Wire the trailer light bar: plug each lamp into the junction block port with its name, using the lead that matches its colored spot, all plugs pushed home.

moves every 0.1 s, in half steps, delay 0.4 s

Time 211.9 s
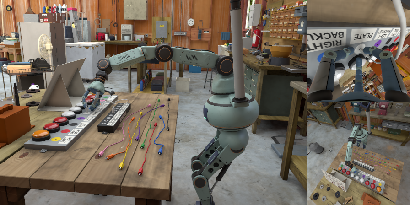C516 R414603593474580446463440429027t500479646i518511646m482511646e514533637

R506500523 B502512500
R507500526 B502513500
R507500526 B502513500
R507500526 B502514500
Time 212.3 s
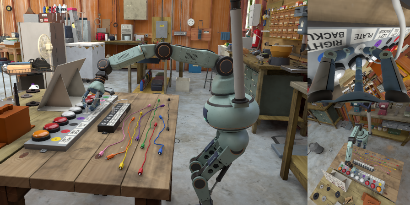C516 R414603593474580446464440429027t500479646i518511646m482511646e513529635

R508500529 B503514500
R508500529 B503514500
R508500529 B503515500
R508500532 B502516500
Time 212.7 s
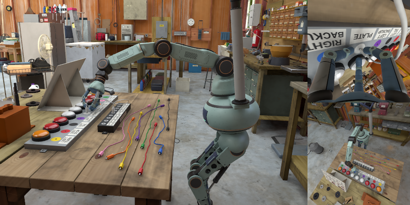C516 R414603593474580446463440429027t500479646i518511646m482511646e513526633

R508500532 B502516501
R509500530 B503516501
R508498532 B503516500
R507502533 B503517500
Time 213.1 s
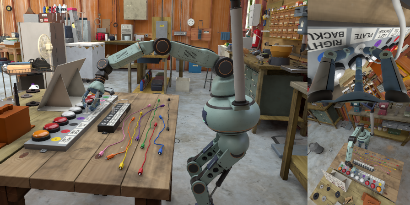C516 R414603593474580446463440429027t500479646i518511646m482511646e511522629

R510500533 B503517500
R510500533 B503517500
R507500533 B503517500
R507500533 B503516500
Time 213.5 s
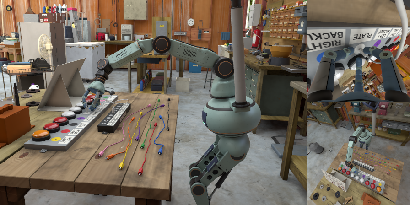C516 R414603593474580446463440429027t500479646i518511646m482511646e510520625

R508500532 B503516500
R510500533 B503516501
R509500534 B503517501
R506500530 B503517500
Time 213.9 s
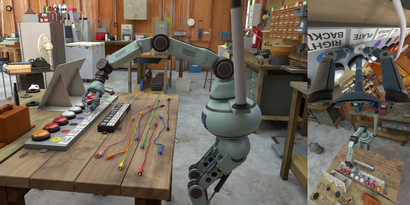C516 R414603592474580446464440429027t500479646i518511646m482511646e509518622

R508500532 B502516500
R508500529 B502515500
R508498532 B503515500
R506500530 B503515500
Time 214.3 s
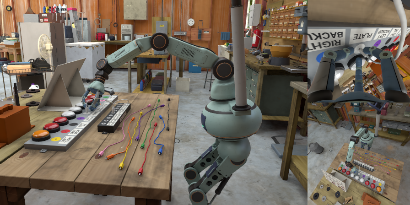C516 R414603592474580446464440429027t500479646i518511646m482511646e508516618

R507502526 B503515500
R509500527 B502514500
R507500526 B502513501
R506500528 B502513501
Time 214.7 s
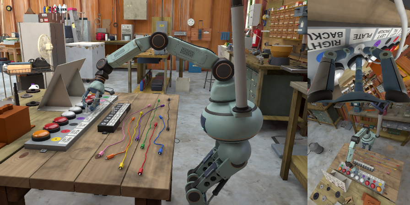C516 R414603592474580446464440429027t500479646i518511646m482511646e507515615

R505500525 B502512500
R505500522 B502511500
R506498520 B502511500
R504500519 B502510500
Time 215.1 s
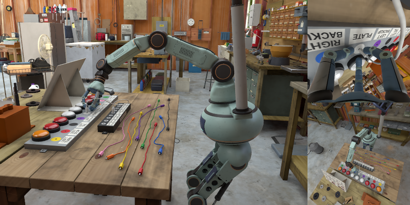C516 R414603592474580446464440429027t500479646i518511646m482511646e507514611

R505500518 B502509500
R505500518 B501509500
R504500517 B501508500
R504500512 B501507500
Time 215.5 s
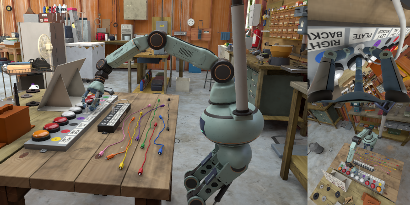C516 R414603592474580446464440429027t500479646i518511646m482511646e506514610

R502500511 B501506500
R502500511 B501505500
R503500509 B501504500
R503500507 B501503500
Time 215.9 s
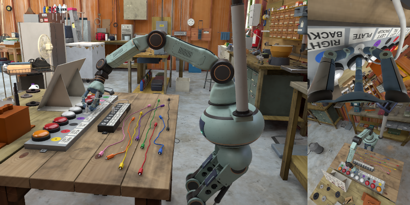C516 R414603592474580446464440429027t500479646i518511646m482511646e505514607

B501503500
R501500503
hold
hold
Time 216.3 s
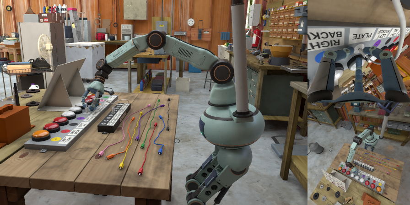C516 R414603592474580446464440429027t500479646i518511646m482511646e505514606

hold
hold
hold
R498500496504500498500
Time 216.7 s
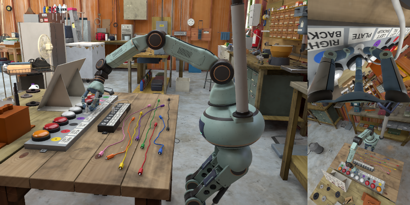C516 R414603592474580446464440429027t500479646i518511646m482511646e505514606

R497498493507500497500
R494498487512500496500
R492496483516498494500
R492496483517498492500
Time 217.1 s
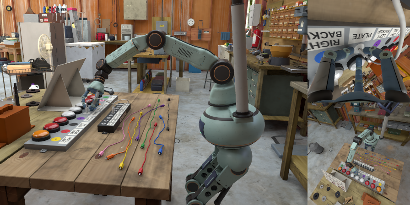C516 R414603592475581447463441428027t500479646i518511646m482511646e505514606

R493498486517498492500
R494498487513498494500
R497500491508500498500
hold
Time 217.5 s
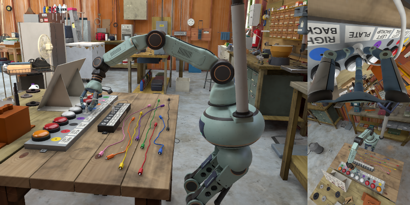C516 R412603589479587456462451422027t500478646i518511646m482511646e504514601

hold
R499500502501500498500
hold
hold
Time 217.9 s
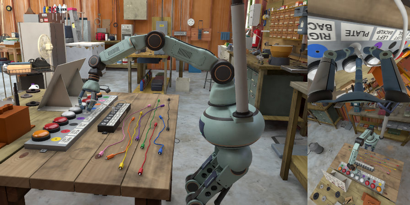C516 R412603587481590462461457418027t500478646i518511646m482511646e503514599

hold
Rt500504500i496497500m504497500
hold
Rt500504500
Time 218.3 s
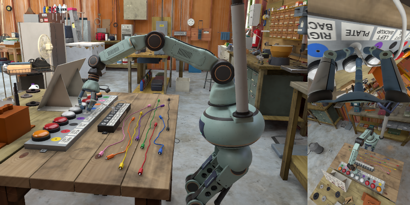C516 R412603587482591462461458418027t500478646i518511646m482511646e503515599

Rt500504500i496498500m504498500
Rt500504500i496498500m504498500
Rt500504500i496498500m504498500
Rt500504500i498499500m502499500
Rt500504500i500500499m500500499
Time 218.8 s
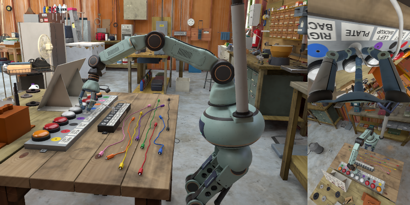C516 R412603587482591462461458418018t500483646i515508646m486508646e503515599

R500500500t500501500i497498499m503498499
Rt500512493i482490489m518490489
Rt500522485i470482477m530482477
Rt500528480i464480468m536480468
hold
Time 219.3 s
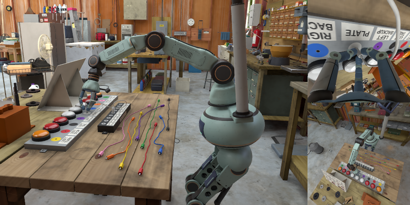C516 R412603587482591462461458418012t500488647i513508647m487507647e503515599

Ri466481469
Rt500526482
hold
hold
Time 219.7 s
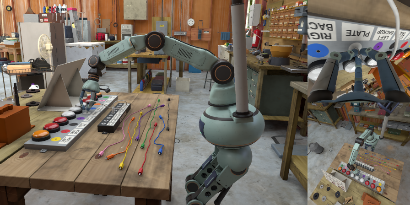C516 R412603587482591462461458418007t500490645i510505646m489505646e503515599

hold
R500498500
R499500502
R499504502
R499508502
R500514500
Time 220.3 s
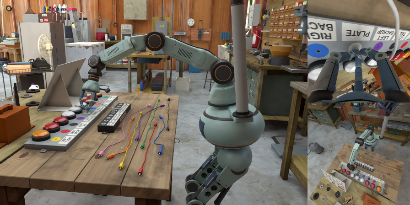C516 R412603587482591462461458418007t500490645i510505646m490505646e503515599

R500518500
R500520500
R500522500
hold
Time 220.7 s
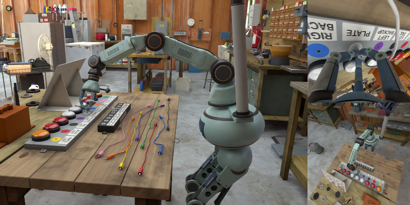C516 R411603588482591462461458418006t500490645i510506646m490506646e503515599

hold
R499524497
R499528497
hold
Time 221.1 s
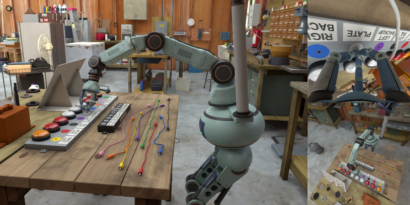C516 R412604588481591462461458418006t500491644i510507645m490506646e503516599

R498522499
hold
hold
R500512500t500521486i469482474m531481474
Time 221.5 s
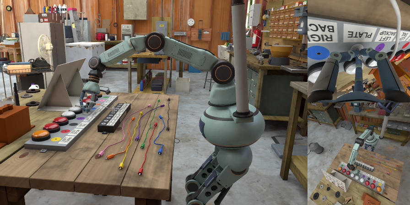C516 R412605588481590462461457418006t500491644i510506645m490506646e503516599

R500504500t500509494i483490488m517489488
R500504500t500493501i502500499m499500499
R501504503t500488502i509505501m491505501
Rt500487502i509506501m490506501
R501500503t500491502i509506502m491505501
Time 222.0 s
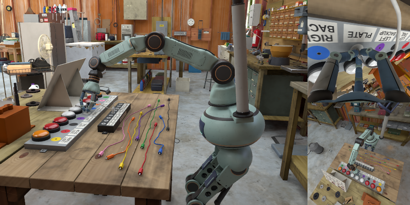C516 R412604588482591462461458418007t500490644i510506646m490506646e503516599

R502490504t500495501i506504501m497502500
R506484509t500497501
R508476517t500500501
R509468523t500501500
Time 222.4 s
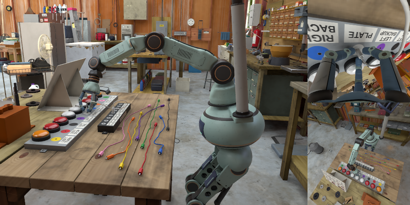C516 R412604588482591462461458418027t500479646i519511646m481511647e503516599

R511458524498502499500i499499500
R516448523497506498500i497498500
R529428521494514494500
R547416519492522487500
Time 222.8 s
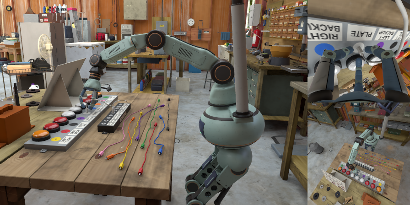C516 R413600591482591462461458418032t500477647i522513647m480512646e504513600

R572430506488534482500
R591456492484542477500
R598478480483546475500
R601492480481550474500
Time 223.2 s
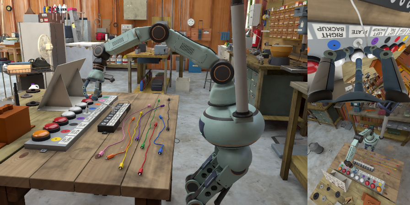C516 R420584596482590460450456425029t500478647i520511647m480512646e511500603

R601498480481550471500
R602500475480550468500
R593504463480548468500
R584506447480548468500
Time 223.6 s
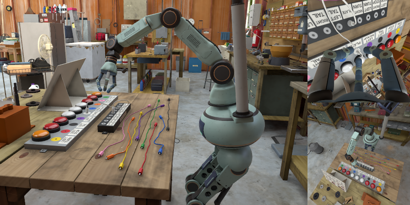C516 R441578593481587455421459454029t500478647i519511647m480512646e526483601

R555508426481548466500
R524510408481546466500
R499512402480546465500
R483512401480544465500
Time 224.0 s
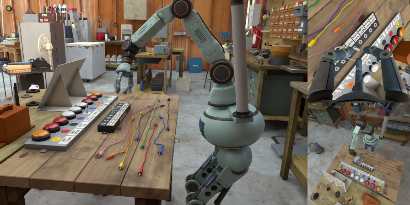C516 R462579584482584448403475493029t500478647i519511647m480512646e538473598

R477512399481544464500
R474512400482544465500
R474510400482544465500
R474510400481544464500
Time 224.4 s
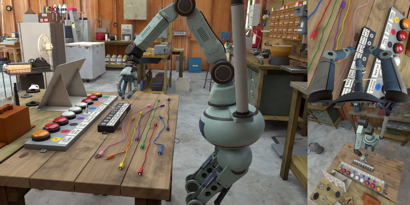C516 R464581565484580443404499526029t500478647i519511647m480512646e539472594

R476512401482544462500
R474514400482544462500
R475516398481542459500
R479518400481540459500
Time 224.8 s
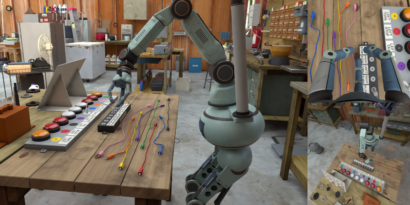C516 R458583543485576437422530554029t500478647i519511647m480512646e532476587

R485526402481542459500
R493536405483540460500
R501548410485536461500
R507554419487532465500
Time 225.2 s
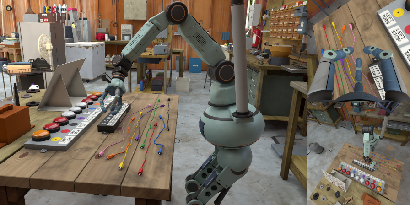C516 R453586521486571431456558569029t500478647i519511647m480512646e526483579

R510546440489524474500
R510532463491514485500
R504516483495506492500
R500506496
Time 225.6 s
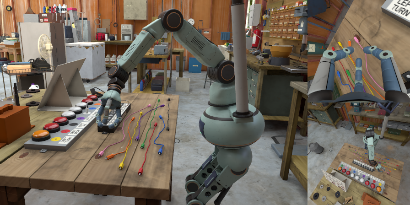C516 R453596498487566426501575567029t500478647i519511647m480512646e518494566

hold
hold
hold
R497506486
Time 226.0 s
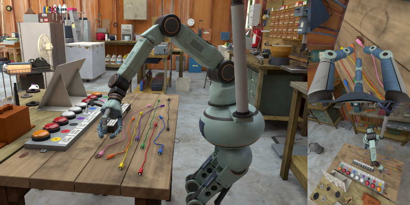C516 R454601493487564424511577563029t500478647i519511647m480512646e516497564

R494512472501502503500
R491520459
R491528451
R492530457500502500500
R495526471
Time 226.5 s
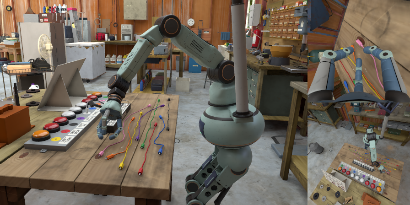C516 R453602490486564425511577563029t500478647i519511647m480512646e515499562

R496522483
R498518492
R499514494
hold
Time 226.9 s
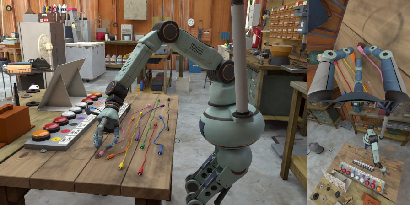C516 R451608481486565425512576563029t500478647i519511647m480512646e513505556

R501502498
hold
R500502500
Rm501500500
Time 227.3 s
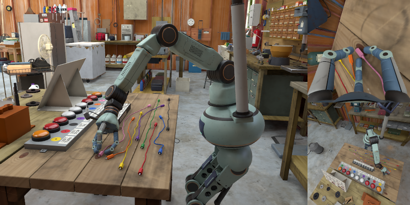C516 R451611479485564425512577563029t500478647i519511647m480512646e512508555

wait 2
R501504498t500505500i495498500m504498501
R499508497
R499510497t500505500i495498500m504498500
R501512498i498500500
R501512498t500508496i490496495m510496495
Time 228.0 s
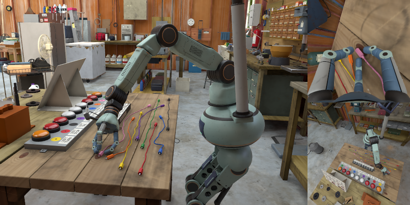C516 R451611479485564425512577563026t500479647i518510647m482510646e512508555

R500512500t500517492i479491488m521491488
Rt500523486i471487479m529487479
Rt500516491i474490482m527490482
Rt500512492i478493485m523493485
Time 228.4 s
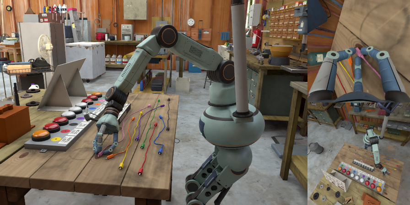C516 R451612479485564425512577563016t500483646i514505646m485505646e512509555

Rt500510495i480494488m521494488
Rt500512493i478493485m523493485
R500506500t500518488i471489477m530489477
R500508500t500519487i470489476m531489476
R500510500
R500508500
R499502502
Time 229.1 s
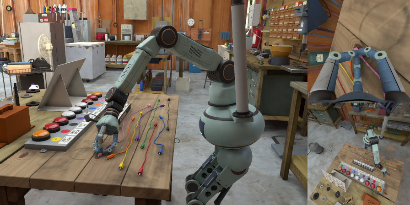C516 R451613479485564425511577563003t500492643i510500643m489500643e512509554

R500492504503498499500i469489475m531489475
R497472512502492501500
R495450518500488500500
R491430532504484498500t500516489i469488474
R489418546508480498500
R487418561516478498500
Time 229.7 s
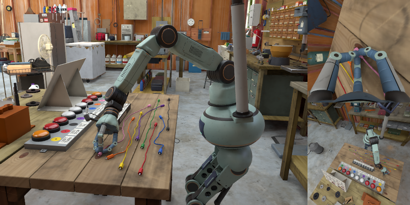C516 R451612480486565425511576564002t500494642i510501644m490501644e512509555

R486428572524480496500
R486444584531482496500m532488474
R486456591537486495500
R487466589542490494500
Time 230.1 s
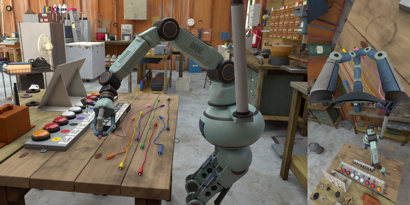C516 R449594490498569428501572569002t500494642i510501644m490501644e515499562

R489470583545492496500
R490474577547496497500
R491476573549500498500
R493476569552502498500t500515489i468489473m532489473
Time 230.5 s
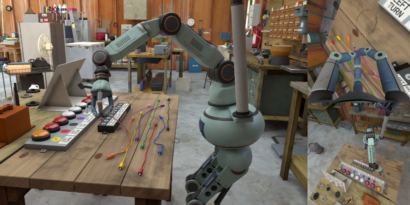C516 R447584510507585448495552585002t500494642i510501644m490501644e517494567

R494480565550504499500
R493486562551506502500
R495492559553508503500
R496506554554510502500
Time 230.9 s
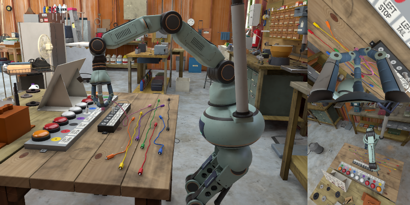C516 R445579525509597477495524597002t500494642i510501644m490501644e518493567

R496522547554510502500
R494540534551508502500t500514491m533489473
R498552522551506502500
R500560512547504504500
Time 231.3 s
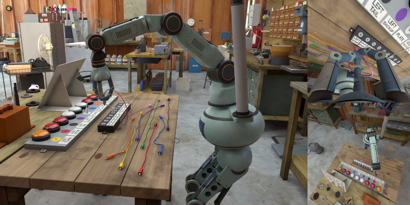C516 R444577542509598519502481598002t500494641i510501644m490501644e517497562

R501564506542502506500
R501558503533500505500
R501546503522500502500
R501528503i467489472m534490472
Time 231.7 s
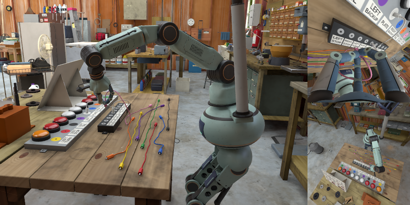C516 R443586549509585552508447584002t500494641i510501644m490501644e512509553

R502516501
R500508500500498500500
hold
R501502498t500513492
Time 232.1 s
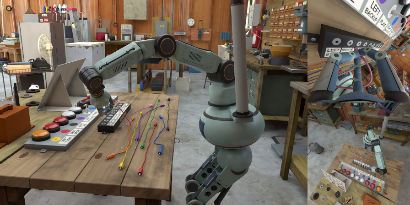C516 R443596550508575566510433574002t500494641i510501644m490502644e510520548

hold
R500500500
hold
Rt500512492i466489471m534490471
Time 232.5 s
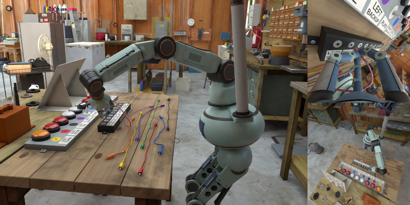C516 R443597550507574566509433574002t500494641i510501644m490502644e510520548

R498504496497500498500
R497508493495500497500
R498510496
R498510499
R500510500
